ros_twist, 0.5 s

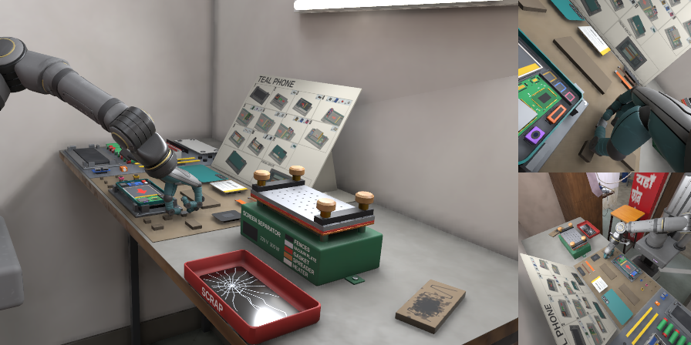R 481 -97 3, 0 0 -100, 100 -1 0, 5, tips 14 27 90, 15 52 92, 5 37 62. Base. Camera 98 -946 353, 53 80 -26, 84 -54 4

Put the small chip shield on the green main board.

twist: {linear: {x: 0.000, y: 0.000, z: 0.000}, angular: {x: 0.00, y: 0.00, z: 0.00}}
gripper: {position: 0.005}
thumb: {thumb_x: 0.000, thumb_y: -0.005, thumb_z: -0.001}
index: {index_x: 0.001, index_y: -0.003, index_z: -0.002}
middle: {middle_x: 0.000, middle_y: 0.000, middle_z: -0.005}
cmd_vel: {linear: {x: 0.000, y: 0.000}, angular: {z: 0.000}}
